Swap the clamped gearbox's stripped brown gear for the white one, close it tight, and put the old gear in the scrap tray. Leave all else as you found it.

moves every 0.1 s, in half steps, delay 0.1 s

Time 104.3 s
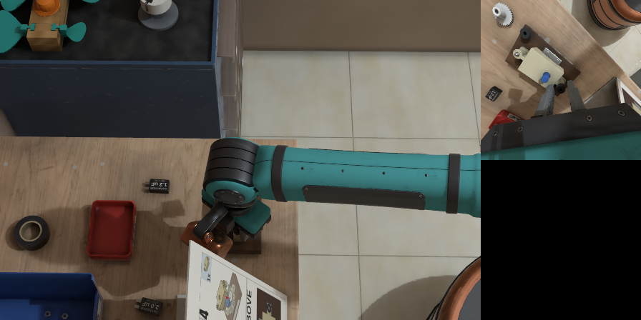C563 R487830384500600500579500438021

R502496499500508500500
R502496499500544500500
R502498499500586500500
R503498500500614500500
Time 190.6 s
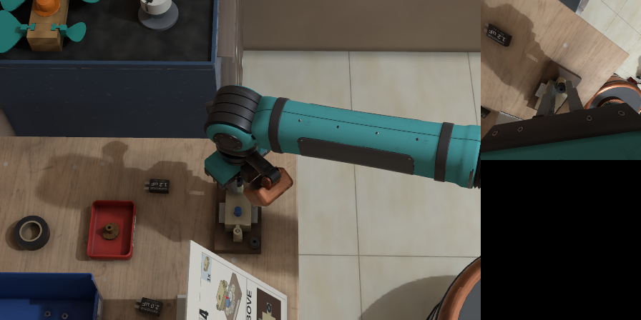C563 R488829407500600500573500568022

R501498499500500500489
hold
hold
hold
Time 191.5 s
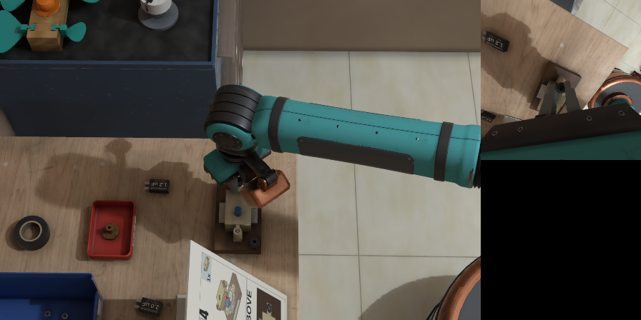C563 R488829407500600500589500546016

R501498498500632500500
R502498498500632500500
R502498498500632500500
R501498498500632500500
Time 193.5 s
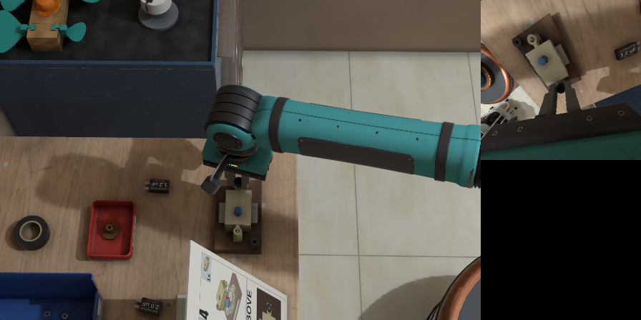C563 R488829407500600500412499548016

R502498496500604500500
R503498497500560500500
R502498497
hold
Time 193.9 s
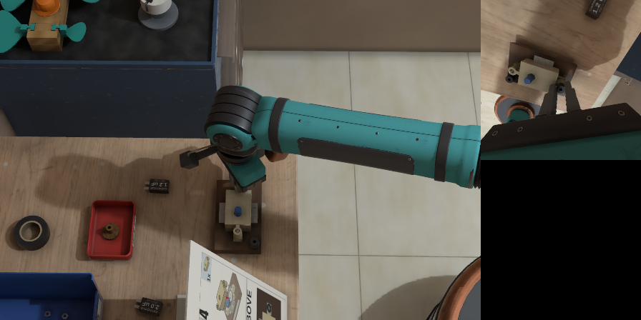C563 R488829407500600501452499588016

hold
R502498496498500499510
R502498496498500499506
hold
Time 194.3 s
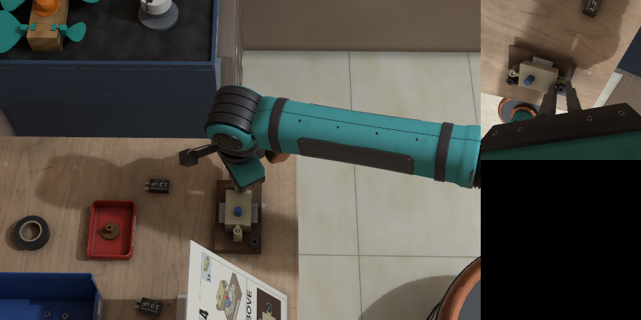C563 R488830407500600500453500588025

hold
R503496499500488500500
R503496499500448500500
R501496498500406500500
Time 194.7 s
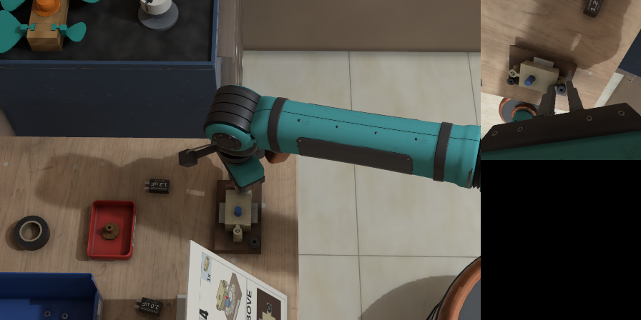C563 R488829407500600500449500586022

R501498498501378503500
R501498499500368503500
R503498498501366502500
R502496499500366500500
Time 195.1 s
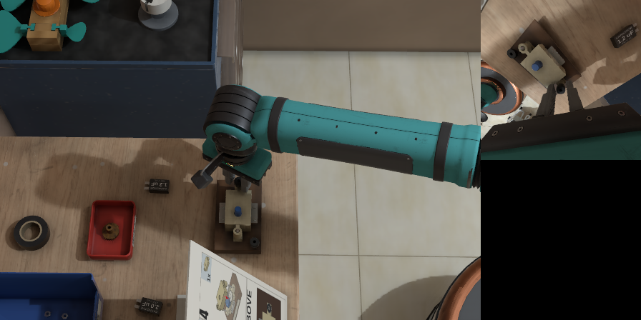C563 R488830407500600500402500519022

R502496498500368500500
R502496498500368500500
R502498498500368500500
R503498499499368502500
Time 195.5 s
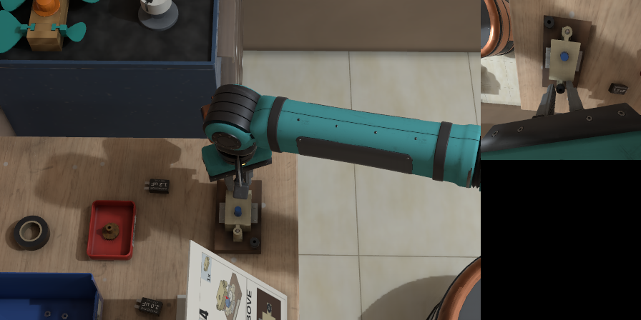C563 R488829407500600500414500450022

R501498498499368502500
R503496497499368501500
R503496498500366500500
R502498499500366500500
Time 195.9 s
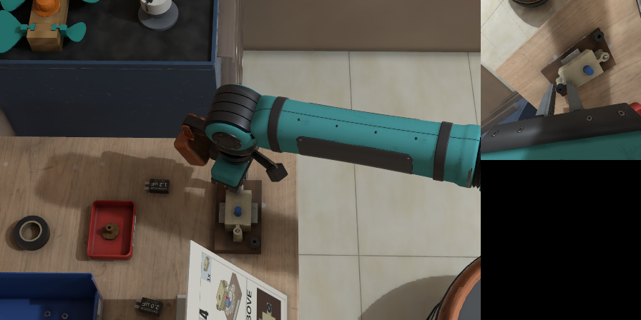C563 R488829407500600499478500402022

R502498500500368502500
R502498498500368502500
R503496499500368500500
R501496498500366500500
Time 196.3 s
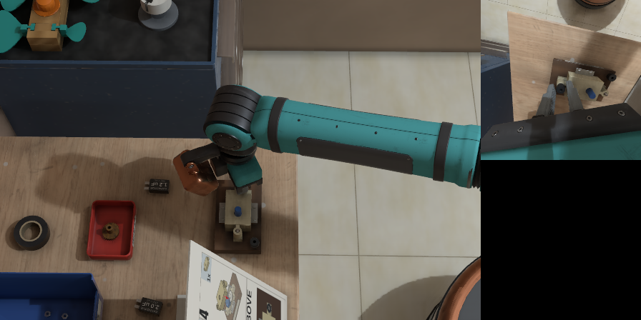C563 R488830407500600500557500418022

R501498498500368500500
R502498499500368500500
R504496498500368500500
R501496498500366500500
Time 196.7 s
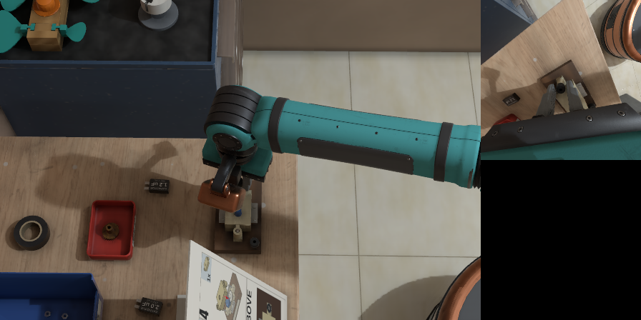C563 R488830407500600500599500487022

R502498498500366500500
R502498498500378500500
R501498498500418500500
R501496498
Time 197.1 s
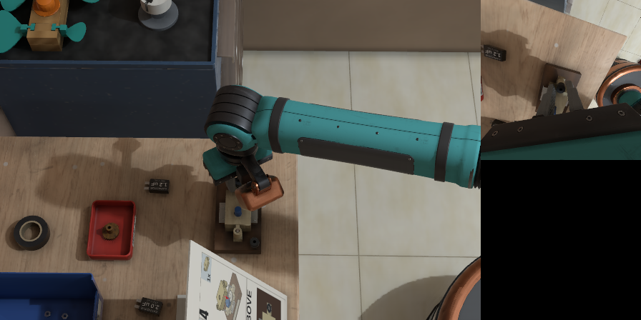C563 R488830407500600500579500561022

hold
hold
R501498499500500500489
hold
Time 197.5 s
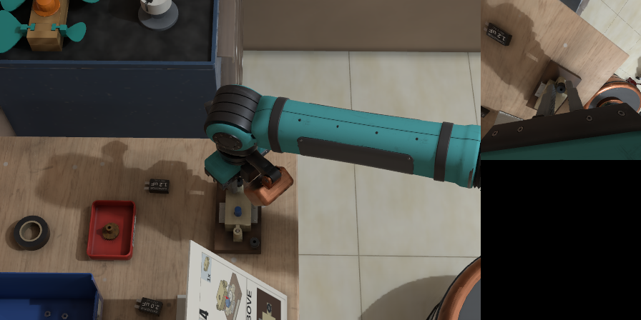C563 R488829407500600500573500568022

hold
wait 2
R501498499500530500500
R501498499500574500500
R501498498500612500500
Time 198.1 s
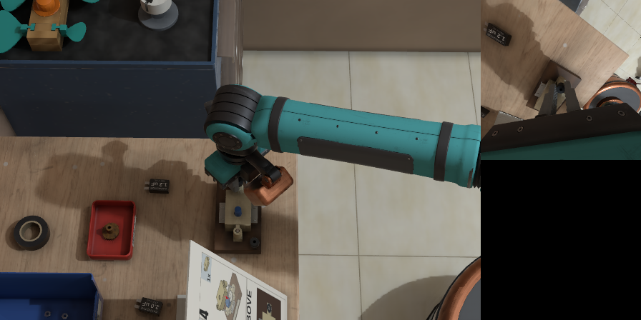C563 R488829407500600500579500561016

R501498498500628500500
R503498499500632500500
R502498498500632500500
R502498498500632500500
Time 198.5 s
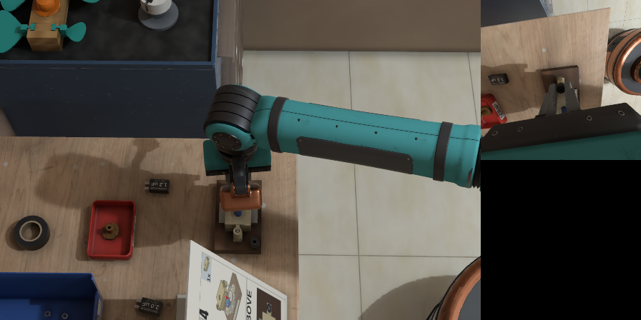C563 R488829407500600500597500477016

R501498498500632500500
R504498498502634499500
R503498498502634499500
R503498497500632500500
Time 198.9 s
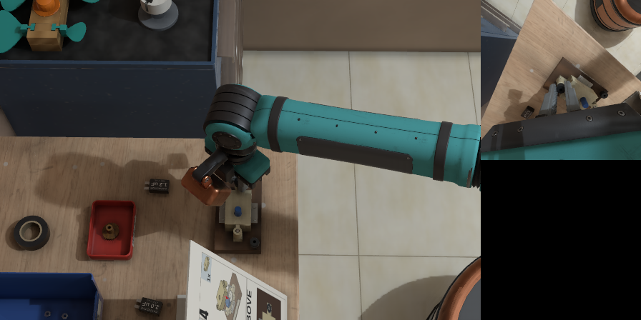C563 R488830407500600500558499418016

R504498497502632501500
R503498499502632501500
R502498498502632500500
R502498498500632500500
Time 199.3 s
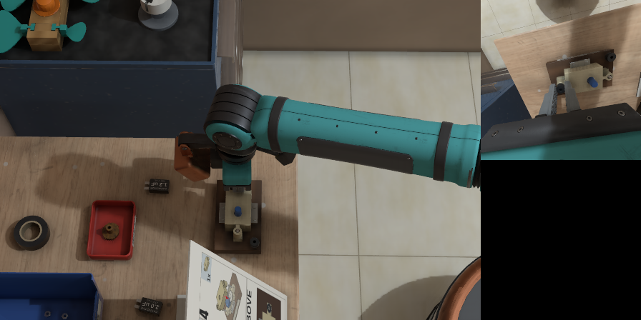C563 R488830407500600500470500405016

R503498497500632500500
R502498496500634500500
R503498497500634500500
R502498497501632498500
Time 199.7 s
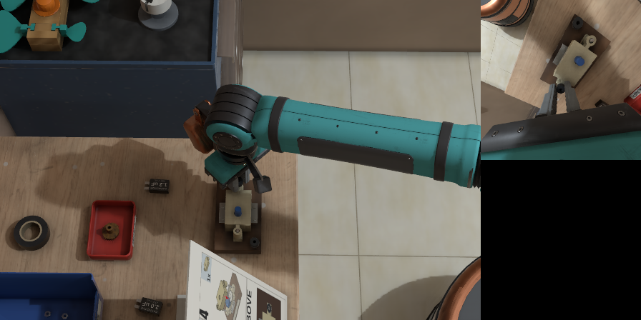C563 R488830407500600500409500458016

R503498497501632498500
R503498497500632498500
R502498498500632500500
R502498498500632500500
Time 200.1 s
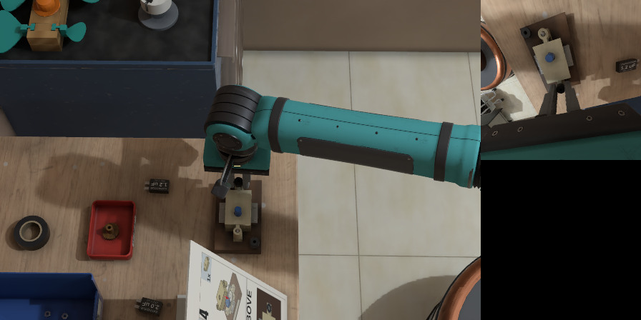C563 R488830407500600500404500528016

R503498497500632500500
R502498496500604500500
R503498497500560500500
hold
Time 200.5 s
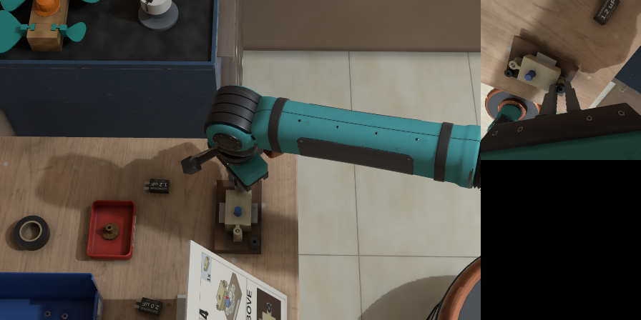C563 R488830407500600500448500585016

hold
hold
R502498496498500499510
R502498496498500499506
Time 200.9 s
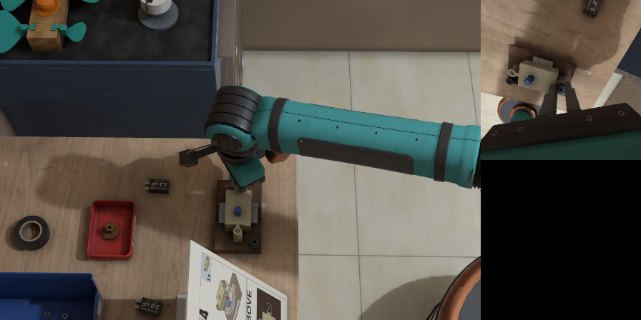C563 R488830407500600500452500588017

hold
hold
R503496499500488500500
R503496499500448500500
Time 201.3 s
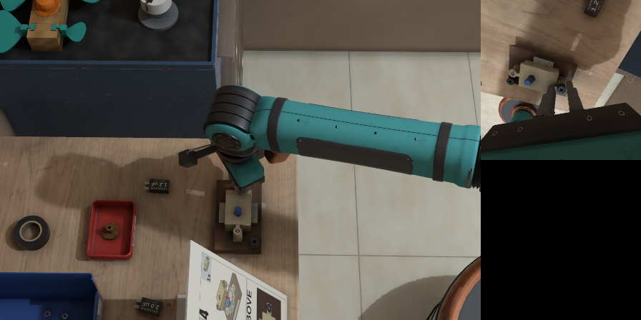C563 R488830407500600500452501588022

R501496498499406502500
R501498498499378502500
R501498499500370503500
R502498499501368502500
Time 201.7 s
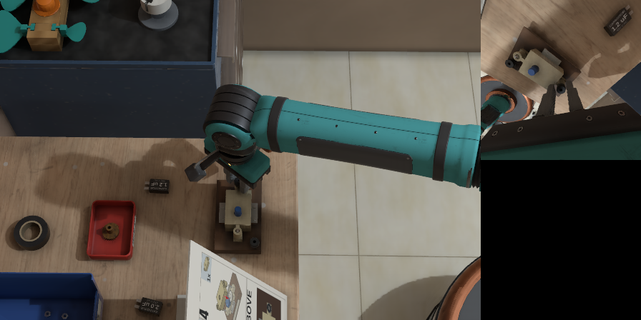C563 R488830407500600499412501548022

R504496498501366502500
R502496498500366500500
R502496498500366500500
R502498498500368500500
